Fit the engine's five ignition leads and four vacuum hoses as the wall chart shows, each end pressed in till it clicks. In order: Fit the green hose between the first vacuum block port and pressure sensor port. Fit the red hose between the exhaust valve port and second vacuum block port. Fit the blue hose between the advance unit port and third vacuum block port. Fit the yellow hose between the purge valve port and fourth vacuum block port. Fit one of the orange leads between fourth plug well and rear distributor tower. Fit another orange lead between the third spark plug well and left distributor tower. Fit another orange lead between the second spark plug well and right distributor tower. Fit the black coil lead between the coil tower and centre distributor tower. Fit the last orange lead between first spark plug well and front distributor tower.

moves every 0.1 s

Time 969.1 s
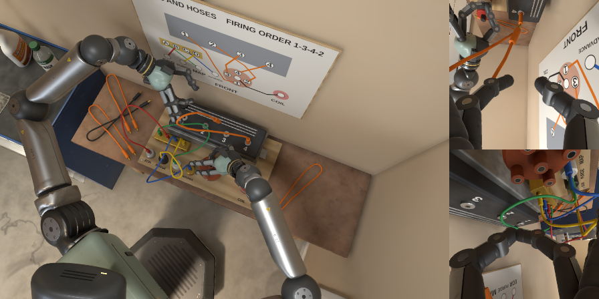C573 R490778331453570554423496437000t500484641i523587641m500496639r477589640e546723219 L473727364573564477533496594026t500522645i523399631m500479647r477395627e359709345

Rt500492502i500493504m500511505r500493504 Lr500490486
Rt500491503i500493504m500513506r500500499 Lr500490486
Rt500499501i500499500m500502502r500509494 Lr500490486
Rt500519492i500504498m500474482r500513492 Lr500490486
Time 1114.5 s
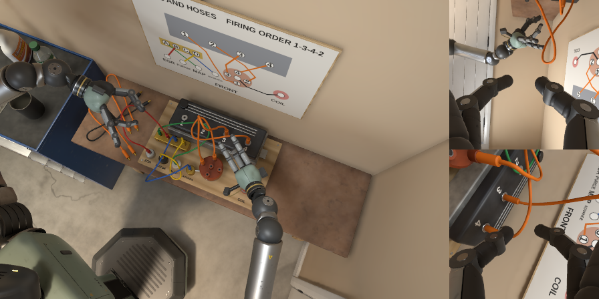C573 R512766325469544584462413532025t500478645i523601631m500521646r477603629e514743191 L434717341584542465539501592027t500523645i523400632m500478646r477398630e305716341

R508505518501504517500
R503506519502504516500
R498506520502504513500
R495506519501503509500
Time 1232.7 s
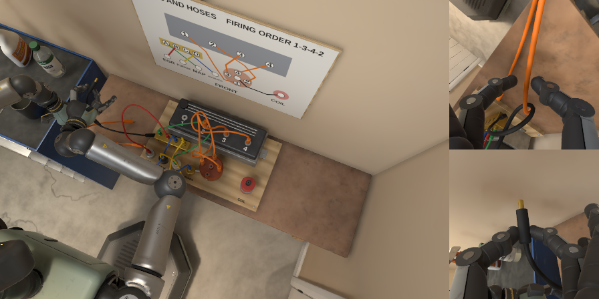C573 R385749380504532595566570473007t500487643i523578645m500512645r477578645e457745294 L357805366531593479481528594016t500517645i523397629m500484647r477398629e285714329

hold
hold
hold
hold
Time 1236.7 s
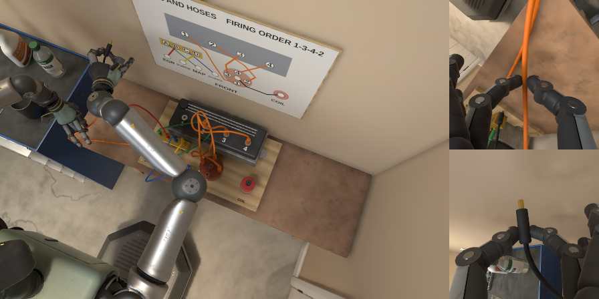C573 R404728402486532593570570487007t500487643i523578645m500512645r477578645e474724289 L357806367531593479481528594003t500512646i523422645m500491648r477413641e285715329

R502493500
hold
Lm500521490
hold
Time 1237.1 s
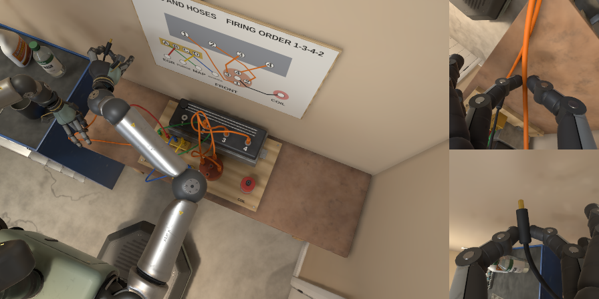C573 R404727403485533593570570487007t500487643i523578645m500512645r477578645e474723289 L357806367531593479481528594003t500512646i523422645m500491648r477413641e285715329

hold
hold
hold
hold
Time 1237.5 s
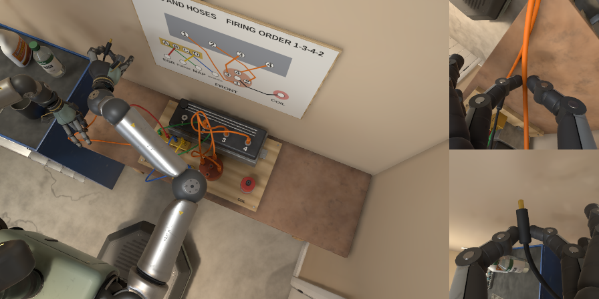C573 R404727403485533593570570487007t500487643i523578645m500512645r477578645e474723289 L357806367531593479481528594003t500512646i523422645m500491648r477413641e285715329

hold
hold
hold
R501495498 L500501498
R502492499 L500502498
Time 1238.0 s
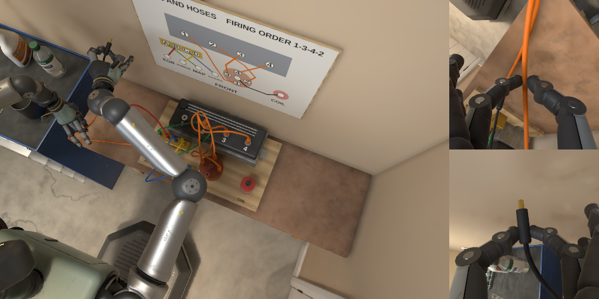C573 R404727403485533593570570487007t500487643i523578645m500512645r477578645e474723289 L357806367531593479481528594003t500512646i523422645m500491648r477413641e285715329

R503490499 L500504497
R503488499 L501505497
R503486499 L501506497
R503485499 L501506497
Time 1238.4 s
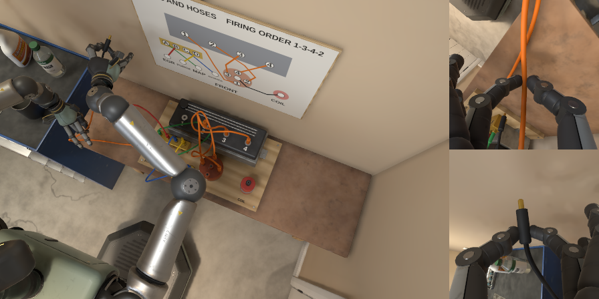C573 R405723403485533593570570487007t500487643i523578645m500512645r477578645e473720289 L357808366531593479481528594002t500512646i523422645m500492648r477413641e285716329

R504484499 L500507496
R503482499 L500508496
R502482499 L500508496
R501485499 L502507497
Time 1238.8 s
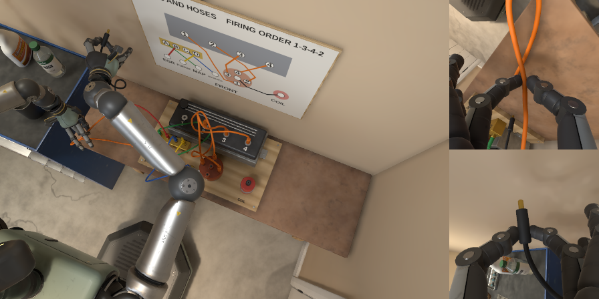C573 R406716403485532593570570487007t500487643i523578645m500512645r477578645e472717289 L357812365531593478481528594002t500511646i523422645m500492648r477413641e285717329

R500485498 L502506497
R500485498 L502506497
R500485498 L502505497
R501485498 L502503498
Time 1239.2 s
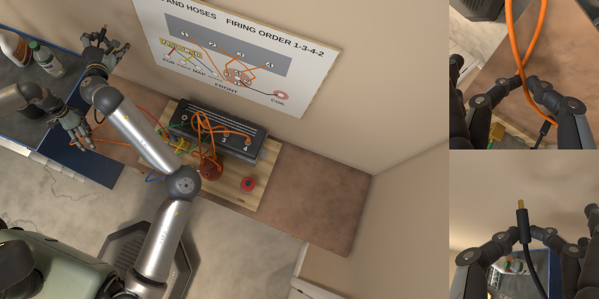C573 R406710403485533593570570487007t500487643i523578645m500512645r477578645e470713289 L358815364531593478481528594002t500511646i523422645m500491648r477413641e286719330

R501487498
R501490498 L501500499
R501494498
hold
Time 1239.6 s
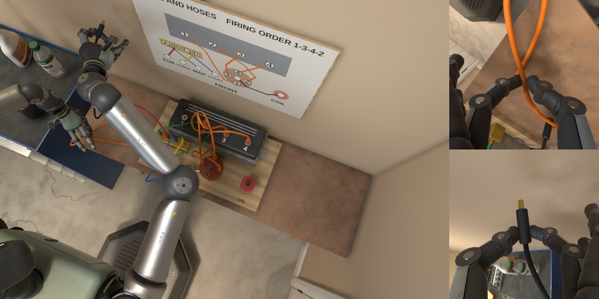C573 R406706403485533593570570487007t500487643i523578645m500512645r477578645e469710289 L358815364531593478481528594002t500511646i523422645m500491648r477413641e286719330

hold
hold
hold
hold
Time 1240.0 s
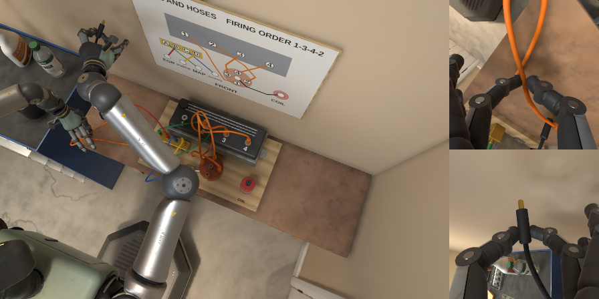C573 R406706403485533593570570487007t500487643i523578645m500512645r477578645e469710289 L358815364531593478481528594002t500511646i523422645m500491648r477413641e286719330

hold
hold
hold
hold
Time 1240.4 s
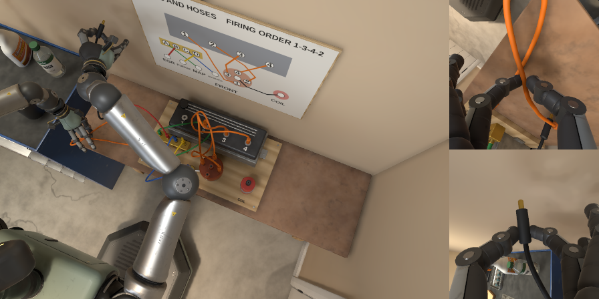C573 R406706403485533593570570487007t500487643i523578645m500512645r477578645e469710289 L358815364531593478481528594002t500511646i523422645m500491648r477413641e286719330

hold
Rt500534478m500447446
hold
hold
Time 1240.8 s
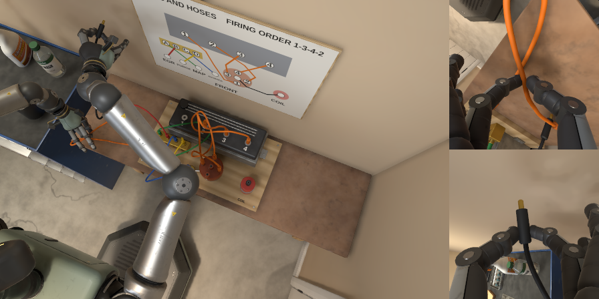C573 R406706403485533593570570487007t500487643i523578645m500511645r477578645e469710289 L358815364531593478481528594002t500511646i523422645m500491648r477413641e286719330

hold
hold
hold
hold
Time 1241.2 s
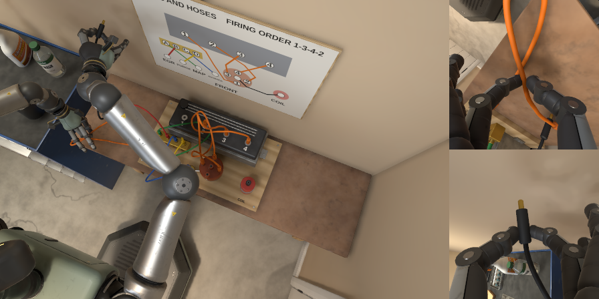C573 R406706403485533593570570487007t500487643i523578645m500511645r477578645e469710289 L358815364531593478481528594002t500511646i523422645m500491648r477413641e286719330

hold
hold
Lr500499499
Lt500492495i500493497m500513493r500496497
Lt500503498i500486492m500499497r500492494
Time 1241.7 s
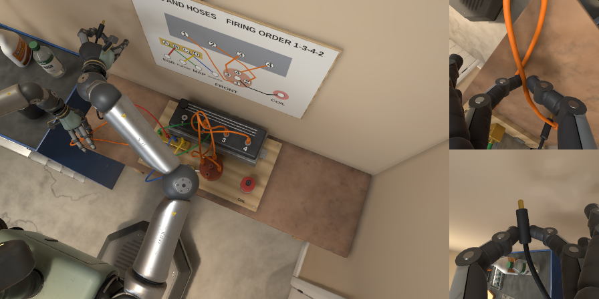C573 R406706403485533593570570487007t500487643i523578645m500511645r477578645e469710289 L358815364531593478481528594002t500511646i523419644m500492648r477411640e286719330

Lt500510499i500481489m500489499r500490493
Lt500512499m500487499r500489492
Lt500511500i500488492m500487500r500491492
Lt500506500i500492493m500494500
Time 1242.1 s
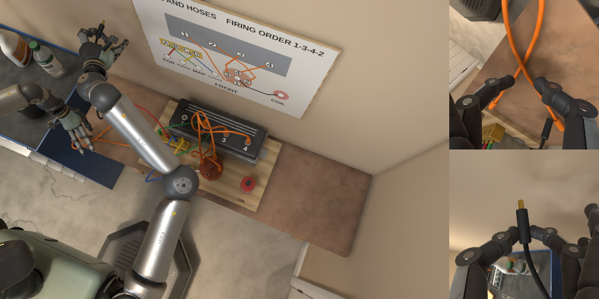C573 R406706403485533593570570487007t500487643i523578645m500511645r477578645e469710289 L358815364531593478481528594025t500522645i523401632m500479646r477401632e286719330

Lt500502500r500496497
L500496498
L500483498i500496496
L501468499i500496496
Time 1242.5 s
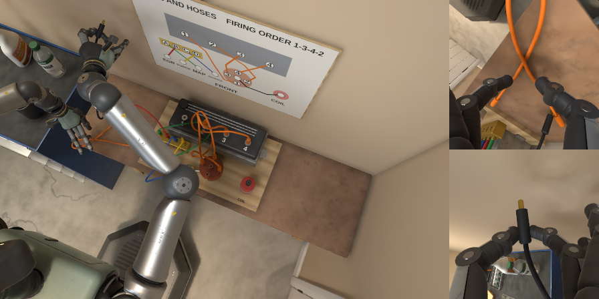C573 R406706404485533593570570487007t500487643i523578645m500511645r477578645e469710289 L358811365531593479481528594027t500523645i523401632m500478646r477398629e285718329

L503456501502499499500e495481494
L504453502505497496500
L506462505510494491500
L507475509514491487500
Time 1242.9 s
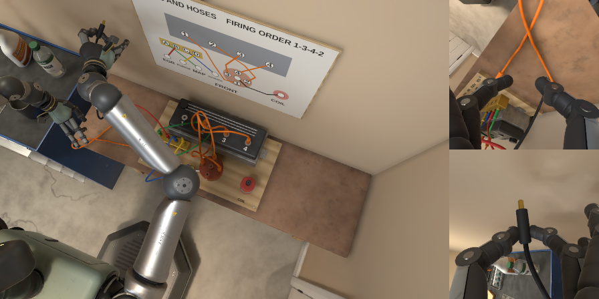C573 R406706403485533593570570487007t500487643i523578645m500511645r477578645e469710289 L360794367541591491477520595027t500523645i523401632m500478646r477397629e278713324

L508483511516490485500
L510486512517490484500i500496496
L513493514517490485500
L514502516515491487500
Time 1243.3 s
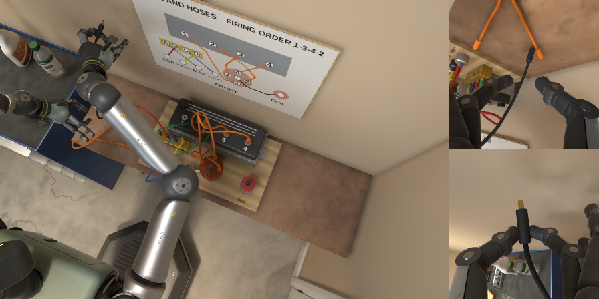C573 R406706403485533593570570487007t500487643i523578645m500511645r477578645e469710289 L365790374559579520465503594027t500523645i523401633m500478646r477397629e265721314

L509517510508495492500
L504527503503498497500i500496496
L501520500
hold
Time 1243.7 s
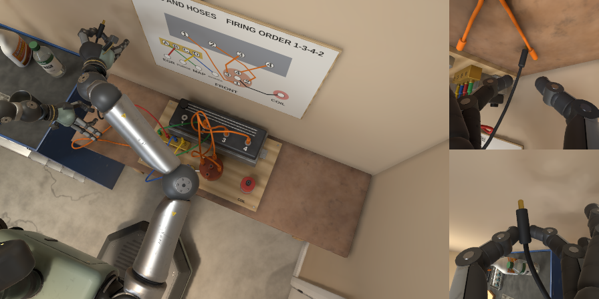C573 R406706404485533593570570487007t500487643i523578645m500511645r477578645e469710289 L367798376562575525462500592027t500523645i523402633m500478646r477397629e264725313

R500498497 Li500496496
hold
hold
hold
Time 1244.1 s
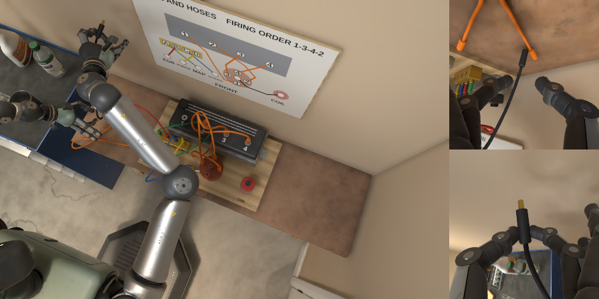C573 R406706403485533593570570487007t500487643i523578645m500511645r477578645e469710289 L367798376562575525462500593027t500523645i523402633m500478646r477397629e264725313

L505512495503496500500i500496496
L510527492507491500500e505505505
L516537490510487501500
L520538493512485501500
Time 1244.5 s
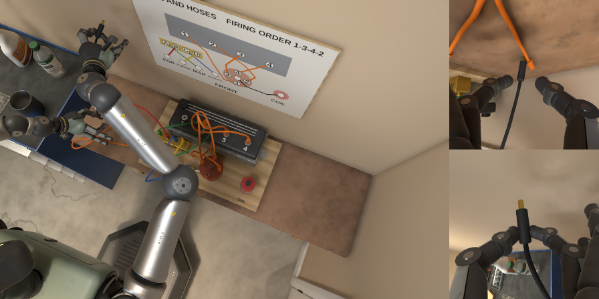C573 R406706403485533593570570487007t500487643i523578645m500511645r477578645e469710289 L372810374556572542449490586027t500523645i523402633m500479646r477397629e266727315

L525529501509487500500i500494494
L529514511506492500500
L528504515503496500500
L524500514i500496496
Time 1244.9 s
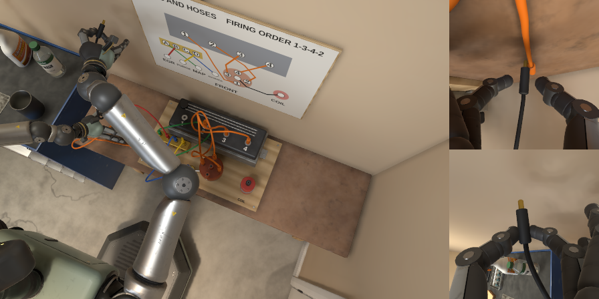C573 R406706404485533593570570487007t500487643i523578645m500511645r477578645e469710289 L383816379551568553440484579027t500523645i523401632m500479646r477397629e278731325

L519497513
L514498509
L508498505
hold
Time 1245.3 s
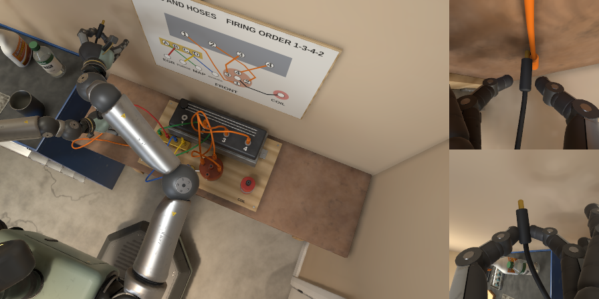C573 R406706403485533593570570487007t500487643i523578645m500511645r477578645e469710289 L388816383551568553440484579027t500523645i523402633m500479646r477397629e284731330

L501499499i500496496
hold
Lt500499500m500501500
Lt500495500m500504500
L500499499
Lm500504500
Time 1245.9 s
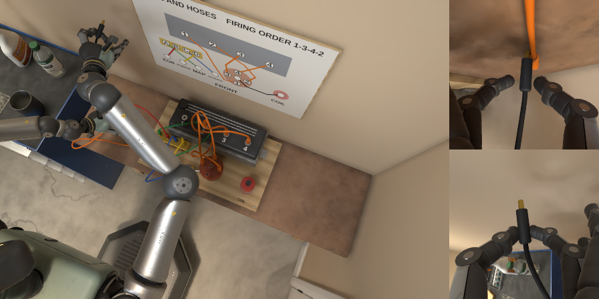C573 R406706403485533593570570487007t500487643i523578645m500511645r477578645e469710289 L388816383551568553440484579022t500520645i523402633m500481646r477397629e284731330

Lt500495500m500504500
Lt500496500m500504500
Lt500496500m500504500
Lt500496500m500504500
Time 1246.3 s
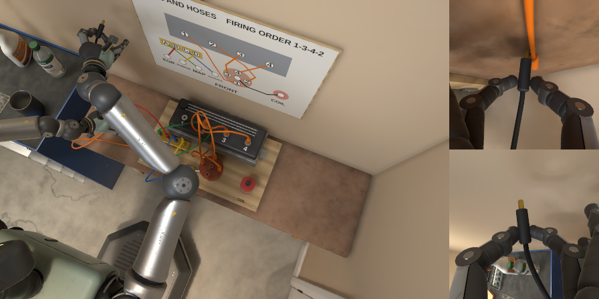C573 R406706403485533593570570487007t500487643i523578645m500511645r477578645e469710289 L388816383551568553440484579014t500516645i523402633m500485646r477397629e284731330

Lt500501500m500500501
Lt500485493i500497498m500524488r500503503
Lt500470482i500500499m500544469r500506505
Lt500460471i500503503m500552450
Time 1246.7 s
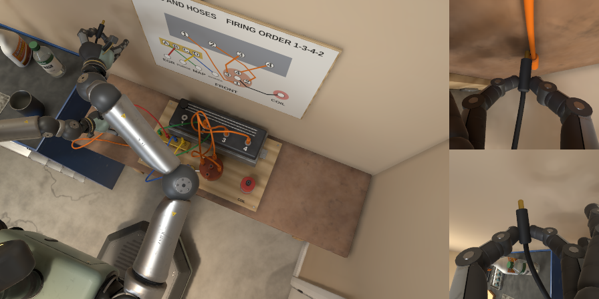C573 R406706403485533593570570487007t500487643i523578645m500511645r477578645e469710289 L388816383551568553440484579008t500514644i523401632m500488646r477399631e284731330

Li500506505m500551452r500506505
Li500506505m500552452r500506505
Lt500463474i500507505r500506505
Lr500507505
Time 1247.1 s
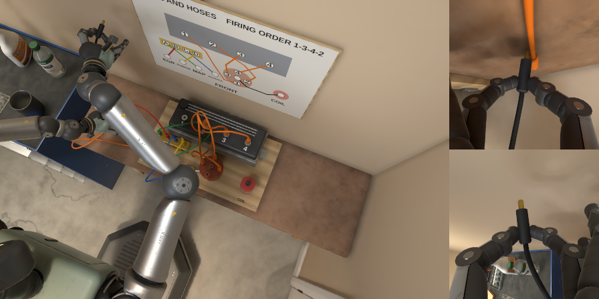C573 R406706403485533593570570487007t500487643i523578645m500511645r477578645e469710289 L388816383551568553440484579007t500512643i523408638m500488645r477406636e284731330

L501497499i500504503
L501490499i500505503
R501498497 L500482499500499499500r500503502e499490500
R504496492500500503500 L499472500499498499500i500502501r500503502
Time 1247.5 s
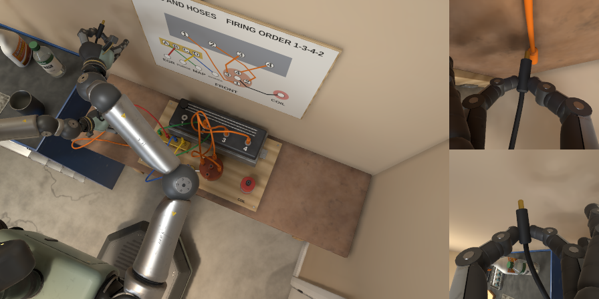C573 R406706403485533593570570487007t500487643i523578645m500511645r477578645e469710289 L388812384551568553440485578007t500512643i523414642m500488645r477411640e283729329

R509494485499500507500 L497464500497498499500i500502501m500552451r500503502
R514493476499501511500 L492459498497498499500
R517492470499501514500 L486457497497497498500i500503501
R519493464499500516500 L480456496497497498500
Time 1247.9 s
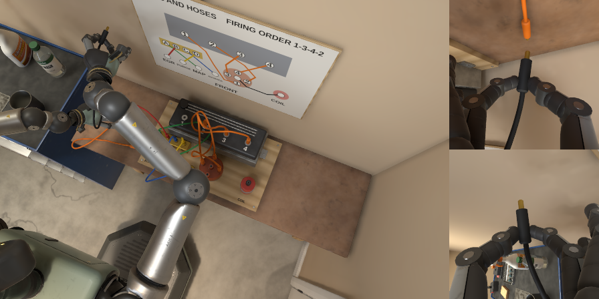C573 R411704395481531593559579486007t500487643i523578645m500511645r477578645e478714286 L384796383551569552437489577007t500512643i523416642m500488645r477414642e278723325

R519494461499500518500e530524487 L476457495497497498500i500503501e480486482
R519497459498500519500 L477457493496497499500i500504502
R518500459498500519500 L481456490496497499500i500505502
R518502458498500519500 L486455484497497498500
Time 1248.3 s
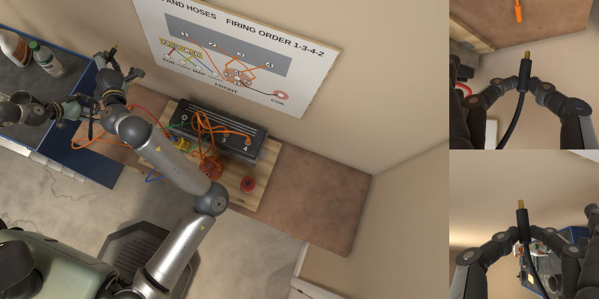C573 R418702378473526593535592484007t500487643i523578645m500511645r477578645e491724279 L374778381550570550433495574007t500512643i523420644m500488645r477414642e269718317

R517503458498500519500 L490455479497497498500
R517503458498500518500 L494459475496497499500
R517504458499500519500 L499463472496497499500
R518505459499500519500t500534479m500447445 L506469468497497498500
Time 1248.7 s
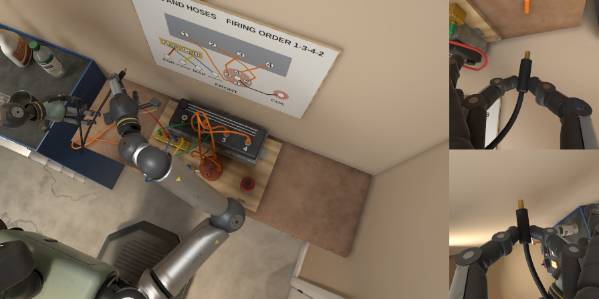C573 R425704360467520592509598482007t500487643i523578645m500511645r477578645e502734269 L371760371550571549430500571007t500512643i523423645m500488645r477414642e265714312

R519507460498500519500 L510475463497497498500
R519508460498500519500 L512482464497498499500e507482502
R519509462499500518500 L510488470498498499500
R517510468499500515500 L506494481
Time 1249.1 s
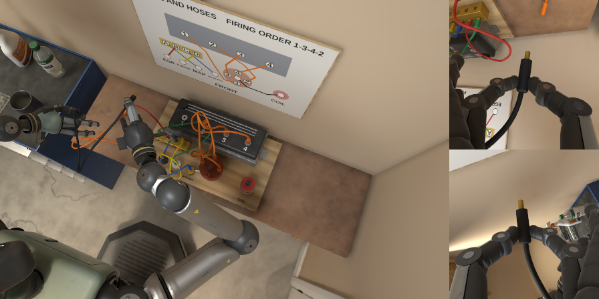C573 R434708344463512592481596480007t500487643i523578645m500511645r477578645e512745253 L375752357550572549427504568007t500512643i523423645m500488645r477414642e267708312

R513508476499500511500 L502498493499500500500
R506504487499500507500
R501501496
hold
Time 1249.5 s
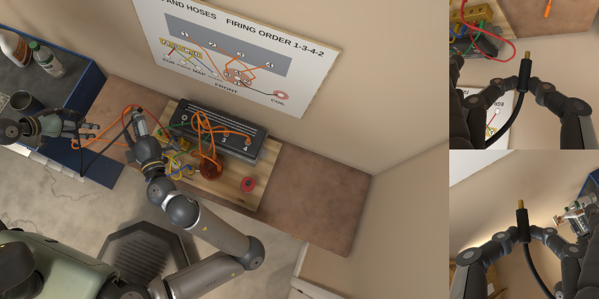C573 R437710337462509592470593479007t500487643i523578645m500511645r477578645e515750245 L376752355550572548427504568007t500512643i523423645m500488645r477414642e267707312

hold
hold
B499493500
B496480500
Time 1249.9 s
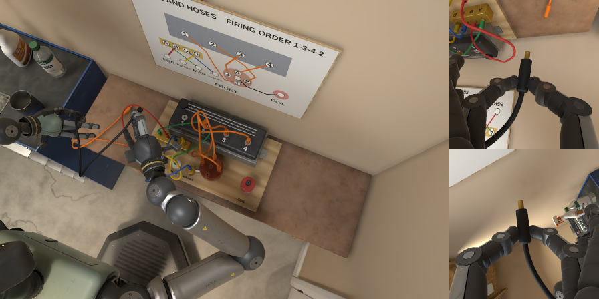C573 R437710337462509592471593479007t500487643i523578645m500511645r477578645e516750244 L376752355550572548427505568007t500512643i523423645m500488645r477414642e268707312

B494464500
B492453499
B491449499
B492451499
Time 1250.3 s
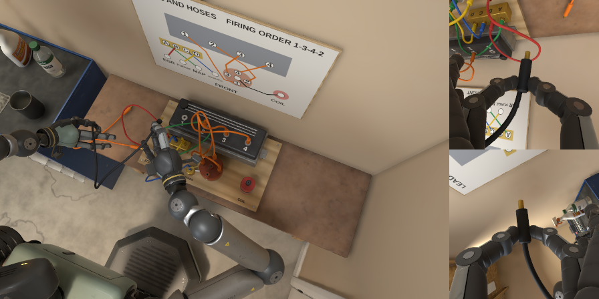C573 R455710327463509592470593479007t500487643i523578645m500511645r477578645e532750233 L393752344550572548427504569007t500512643i523423645m500488645r477414642e284707303

B494460499
B496475500
hold
hold
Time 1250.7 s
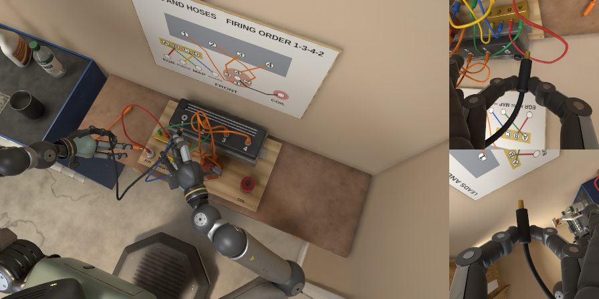C573 R465710320463509592470593479007t500487643i523578645m500511645r477578645e542750228 L404752338549572548427504568007t500512643i523423645m500488645r477414642e294708296

hold
hold
hold
hold
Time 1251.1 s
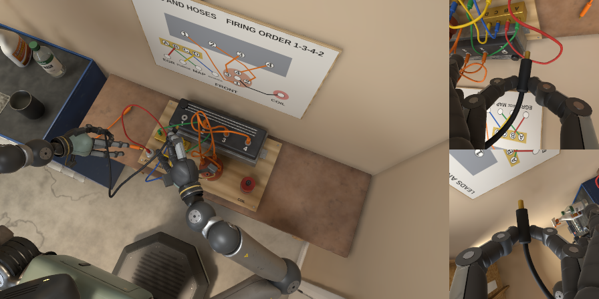C573 R463710321463509592470593479007t500487643i523578645m500511645r477578645e541750228 L401752339550572548427505568007t500512643i523423645m500488645r477414642e293707296

hold
Lt500464475m500552450
hold
hold
